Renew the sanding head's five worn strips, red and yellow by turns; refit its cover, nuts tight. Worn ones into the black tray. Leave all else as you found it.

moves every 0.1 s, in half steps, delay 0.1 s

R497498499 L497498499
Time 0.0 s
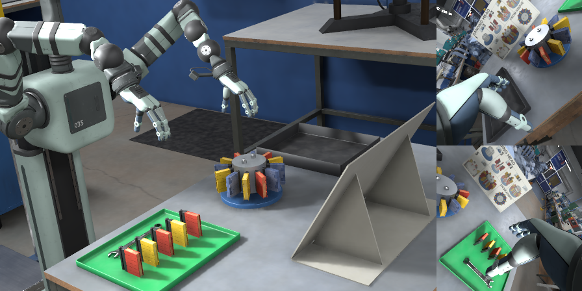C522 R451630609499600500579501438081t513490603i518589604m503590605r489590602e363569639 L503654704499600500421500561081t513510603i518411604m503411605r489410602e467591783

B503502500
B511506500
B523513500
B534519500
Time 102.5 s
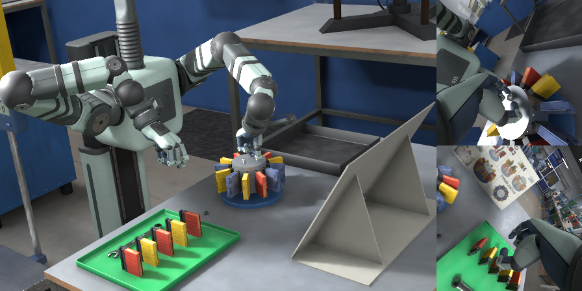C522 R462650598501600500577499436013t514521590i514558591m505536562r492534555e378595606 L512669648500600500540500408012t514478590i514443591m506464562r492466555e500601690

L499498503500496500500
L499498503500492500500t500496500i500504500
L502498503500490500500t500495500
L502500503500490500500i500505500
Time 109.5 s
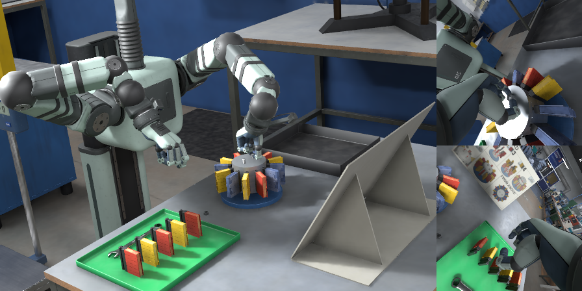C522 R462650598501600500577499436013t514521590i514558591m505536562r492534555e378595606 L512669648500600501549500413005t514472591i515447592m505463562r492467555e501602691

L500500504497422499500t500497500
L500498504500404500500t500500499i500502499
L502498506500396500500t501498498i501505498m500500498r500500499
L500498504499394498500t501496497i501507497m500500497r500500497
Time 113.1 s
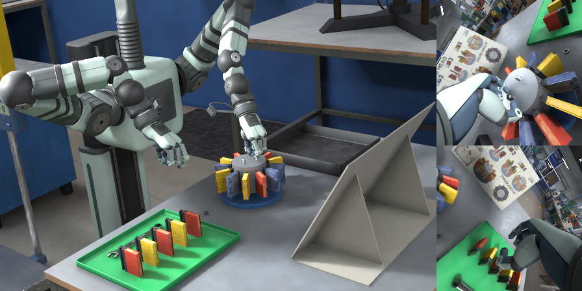C522 R462650598501600500577499436013t514521590i514558591m505536562r492534555e378595606 L512669649500600501471499596011t514477590i515443591m506463556r491465550e511578726

L503498501500616500500t500501500m500500504r500501504
L503498501501618502500m500500503r500501503
L501498502501618502500
L500500500499618503500
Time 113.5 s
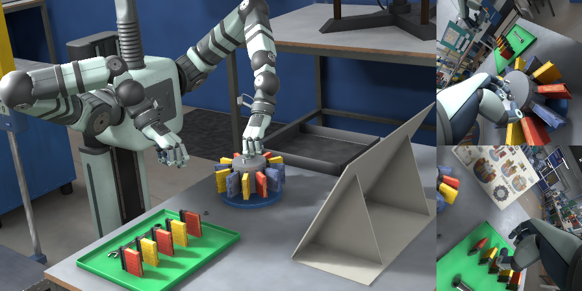C522 R462650598501600500577499436013t514521590i514558591m505536562r492534555e377595605 L512669649501600501554499584012t514478590i515443591m506463562r491466555e522586732

L500500500501618502500
L498500501501618502500
L498498501501618502500
L497498502501616502500
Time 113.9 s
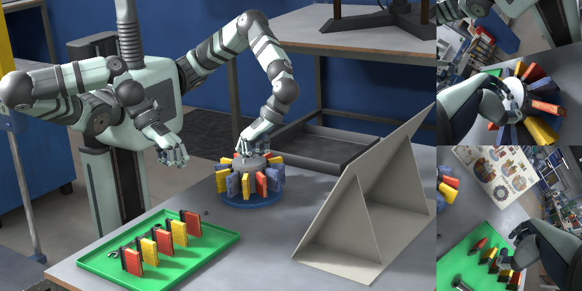C522 R462650598501600500577499436013t514521590i514558591m505536562r492534555e378595606 L513669648500600500599500512012t514478590i515443591m506463562r491466555e519592716

L497498502500616500500
L497500502500616500500
L498500504502616499500
L498498504502594499500
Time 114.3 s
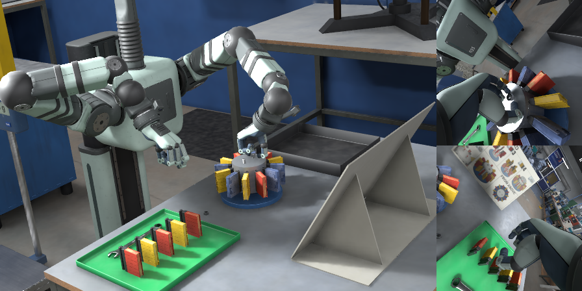C522 R462650598501600500577499436013t514521590i514558591m505536562r492534555e378595606 L512669648500600499573500431012t514478590i515443591m506463562r491466555e509600697

L498498504500560500500e463508472
L500500504500530500500
L500500504
hold
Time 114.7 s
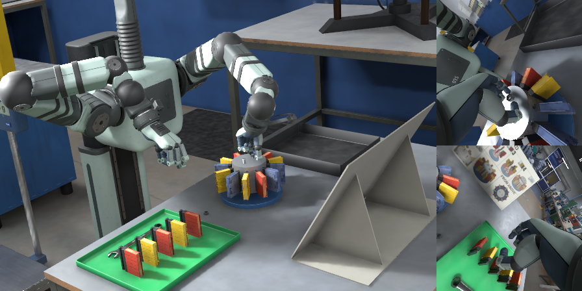C522 R462650598501600500577499436013t514521590i514558591m505536562r492534555e378595606 L512669648500600500540500408012t514478590i515443591m506463562r491466555e500602691

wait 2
L498498504t500496500i500504500
L498498504500498500500t500495500i500505500
L499498503500496500500i500505500
L499500503500492500500i500505500
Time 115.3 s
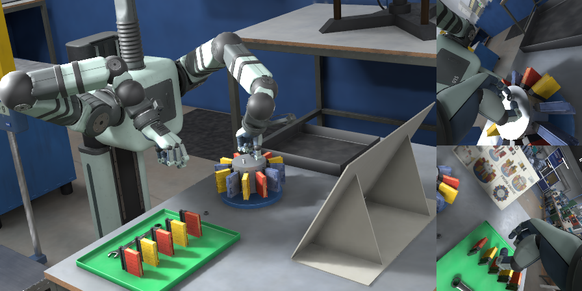C522 R462650598501600500577499436013t514521590i514558591m505536562r492534555e378595606 L512668648501600500541500409008t514475590i515446591m506463562r491466555e500602690

L499500503500484500500i500499500
L499500503500466500500t500499500i500499500
L502498503498446501500t500498500
L502498503498424501500t500497500
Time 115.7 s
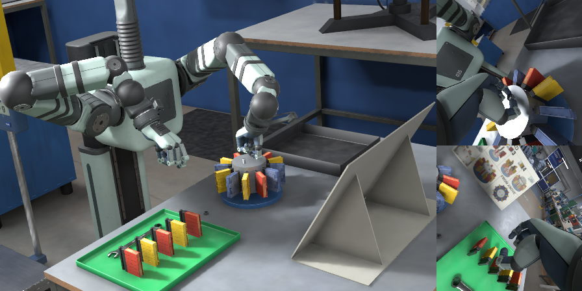C522 R462650598501600500577499436013t514521590i514558591m505536562r492534555e378595606 L512669648501600501553500415005t514473590i515447592m506463562r491466555e502602692

L500498504499406498500t500496500
L500498504499398498500t500501499i500501499
L500498504500398500500t501499498i501504498m500500499
L500498504498398501500t501497498i501507497m500500497r500500498
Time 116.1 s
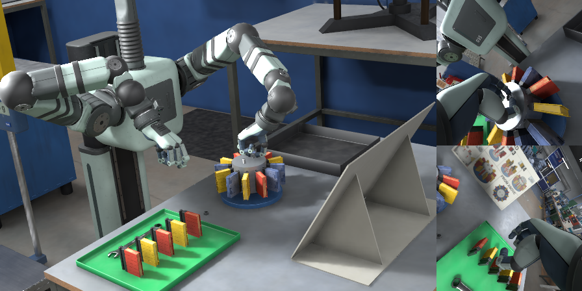C522 R462650598501600500577499436013t514521590i514558591m505536562r492534555e378595606 L512669648501600500594499465003t514471591i515446592m506463562r491466555e512597703

L500498504497396499500t501495498
L500498504499396498500m500500497r500500497e533474586
L500498504500398500500i501505498m500500497
L500498504499398498500t501495498r500500498
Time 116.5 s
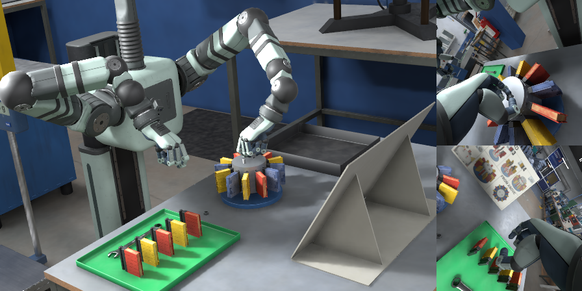C522 R462650598501600500577499436013t514521590i514558591m505536562r492534555e377595606 L512669648501600501591499541002t515470590i515449591m506463559r491466553e521591720

L500498504499396498500m500500497r500500498
L499498503497396499500i501506498r500500498
L499498503497396499500
L499498503499396498500m500500498r500499498
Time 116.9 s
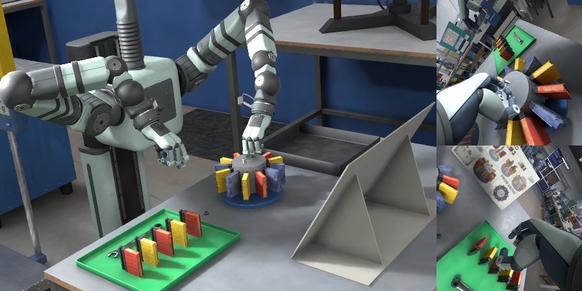C522 R462650598501600500577499436013t514521590i514558591m505536562r492534555e377595606 L512669649500600501537499593002t515470590i515449591m506463555r491466550e522586733

L498500504499398498500e451464465
L499500503499408498500
L499498503499422498500m500499499r500499498
L499498503499440498500t500497499i500505498
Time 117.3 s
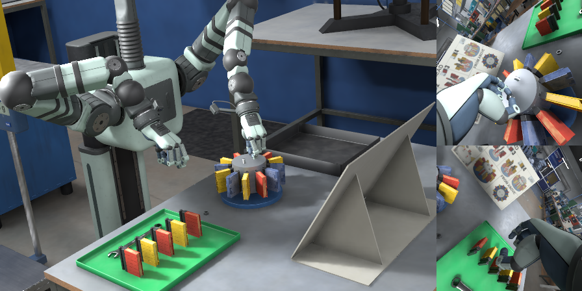C522 R462650598501600500577499436013t514521590i514558591m505536562r492534555e378595606 L512669649500600500464500593001t515470590i515449592m506463554r491465549e512578728

L499498503499456498500t500499499i500503498r500499499
L499498503500476500500i500502499m500500501r500500501
Lm500501502r500500502
hold
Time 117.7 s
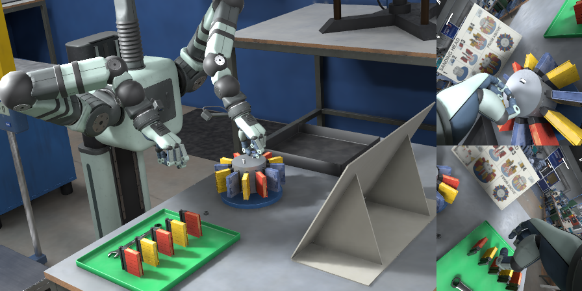C522 R462650598501600500577499436013t514521590i514558591m505536562r492534555e378595606 L512668649501600500436500577003t515471590i515449592m506462553r491464547e503575720

Lm500501502
Lt500499500m500500501
Li500501500m500499500
L499500503500504500500t500501500i500499500m500500499
L500500504500524500500m500500499
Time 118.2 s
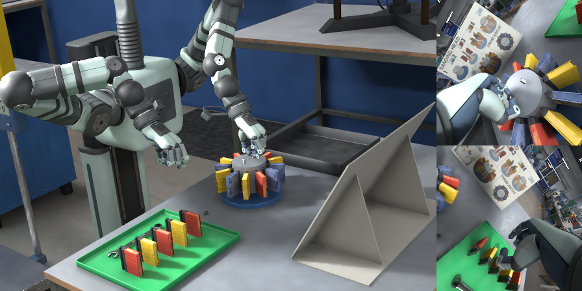C522 R462650598501600500577499436013t514521590i514558591m505536562r492534555e378595606 L512668649500600500435500576003t515471590i515448592m506463555r491464549e503575720

L500500504500548500500t500501500i500499500
L500500504501574502500t500501500i500499500
L500498504501594502500t500503500i500497500
L501498502499604503500t500504500i500496499e569546548
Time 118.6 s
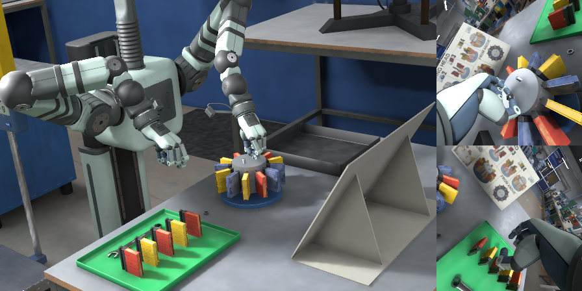C522 R462650598501600500577499436013t514521590i514558591m505536562r492534555e378595606 L512669649501600501464499593005t515472590i515446592m506463554r491464549e511577727

L501498502498608501500i499496499
L503498501498608501500t500503500i500498500m500500502r500501501
L500498500500606500500i500501500m500501504r500501503
L500500500500606500500i500501500m500500505r500501504
